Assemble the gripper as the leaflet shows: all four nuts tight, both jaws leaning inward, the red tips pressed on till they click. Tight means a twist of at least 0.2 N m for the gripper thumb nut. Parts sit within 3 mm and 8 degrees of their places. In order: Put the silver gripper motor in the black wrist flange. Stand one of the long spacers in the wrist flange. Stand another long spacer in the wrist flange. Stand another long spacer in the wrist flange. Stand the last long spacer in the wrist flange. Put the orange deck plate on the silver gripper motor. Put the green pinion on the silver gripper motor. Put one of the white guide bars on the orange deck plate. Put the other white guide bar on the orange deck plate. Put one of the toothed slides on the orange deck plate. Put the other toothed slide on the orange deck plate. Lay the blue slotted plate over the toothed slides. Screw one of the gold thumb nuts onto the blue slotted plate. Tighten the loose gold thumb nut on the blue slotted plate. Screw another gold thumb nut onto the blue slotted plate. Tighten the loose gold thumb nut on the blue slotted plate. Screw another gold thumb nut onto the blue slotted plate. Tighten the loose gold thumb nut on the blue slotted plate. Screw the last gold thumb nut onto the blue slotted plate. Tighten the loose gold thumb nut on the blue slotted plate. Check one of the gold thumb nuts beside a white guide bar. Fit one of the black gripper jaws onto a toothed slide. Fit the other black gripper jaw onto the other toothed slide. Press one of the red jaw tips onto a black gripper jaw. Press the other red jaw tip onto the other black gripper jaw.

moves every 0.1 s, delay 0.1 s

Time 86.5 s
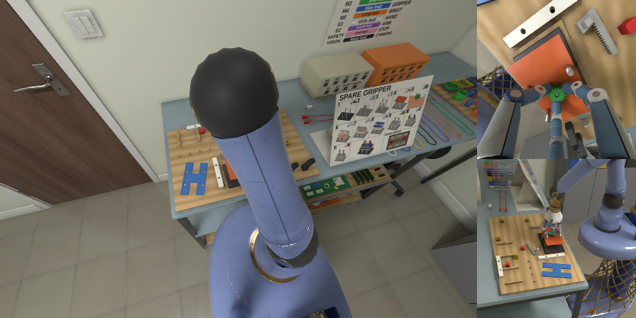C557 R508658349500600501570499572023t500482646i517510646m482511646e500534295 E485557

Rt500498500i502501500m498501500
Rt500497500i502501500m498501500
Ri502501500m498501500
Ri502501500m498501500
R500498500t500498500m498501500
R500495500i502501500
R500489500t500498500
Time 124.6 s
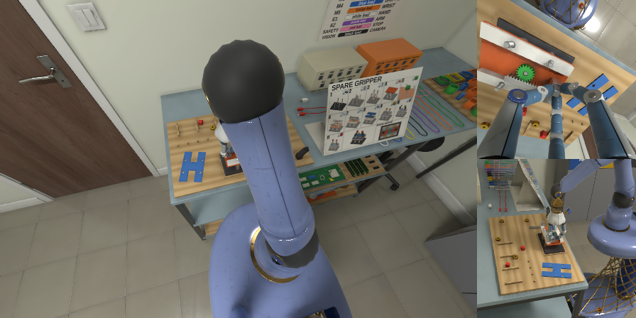C557 R491653360494600496403494478011t500486646i514507648m491506647e503536302 E485557

R500500500
hold
hold
R500500500500500501500t500508497i487493493m511493493
Rt500503499i496498498m504498498
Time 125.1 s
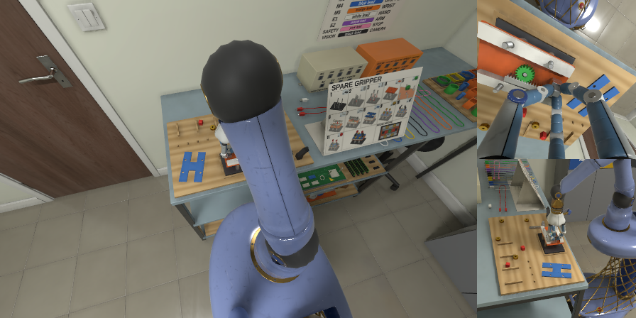C557 R491653360494600496403493478011t500486646i514507648m491506647e503536302 E485557

Rt500499500i501500500m499500500
Rt500499500i501501500m499501500
Rt500498500i502501500m498501500
Rt500498500i503501500m497501500
Rt500495500i504502500m494503500
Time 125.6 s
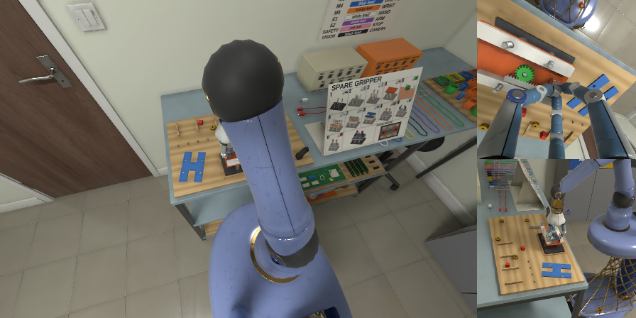C557 R491653360493600496403493478015t500484646i515509648m489507647e503536302 E485557

Ri503502499m493504499
Rt500498500i501501499m495503499
hold
R500499500m499500500
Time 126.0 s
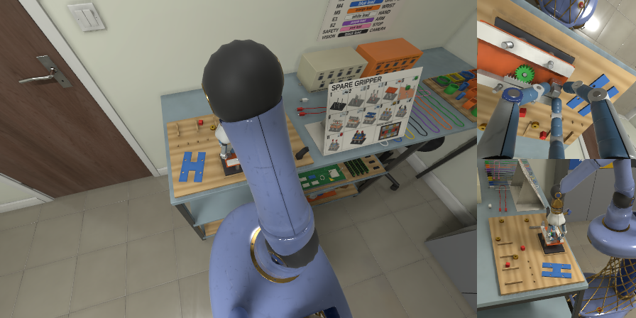C557 R491653360493600496403493478024t500480646i518510647m483510646e503536302 E485557

R500496500
R500493500
R501488500i499500500
R501484500
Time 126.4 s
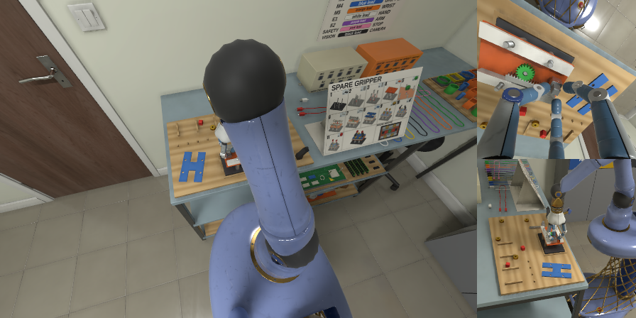C557 R491651360493600496403493478024t500480647i518510647m482510646e504535300 E485557

R500482500
R500482500
R500487500
R500492500
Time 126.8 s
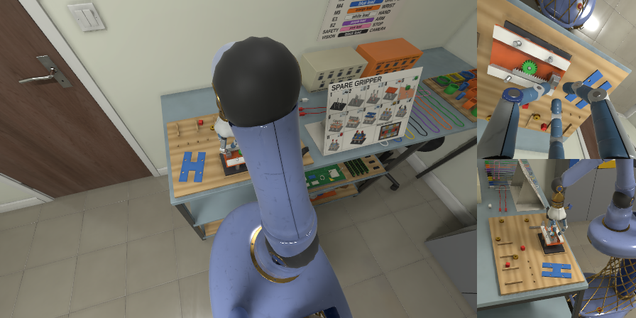C557 R491643360493600497403493478024t500480647i517510647m482510646e507532297 E485557

hold
R500498500
hold
hold
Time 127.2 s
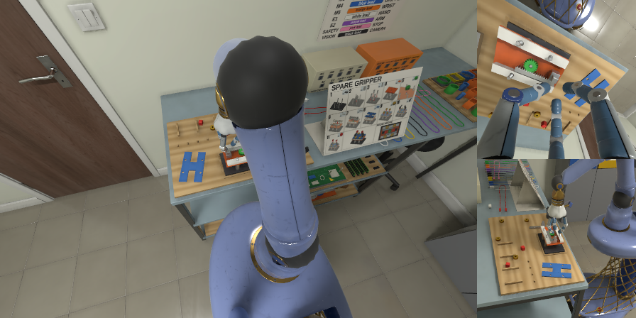C557 R491642360493600496403493478024t500480647i517510647m482510646e508532296 E485557

hold
R501500500500503500500t500499500i502501500m499501500
R503500501500507500500
R506500501500514499500
